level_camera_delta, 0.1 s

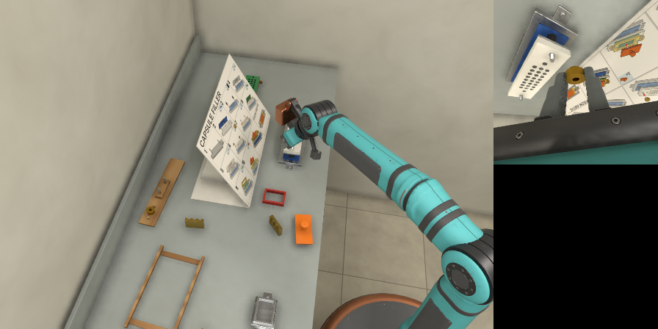R 140 1064 970, -29 88 38, -80 0 -61, 23. Base. Camera 1185, 0 77 64, 100 -1 0

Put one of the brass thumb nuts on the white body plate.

R520522528500500500489 B500500500
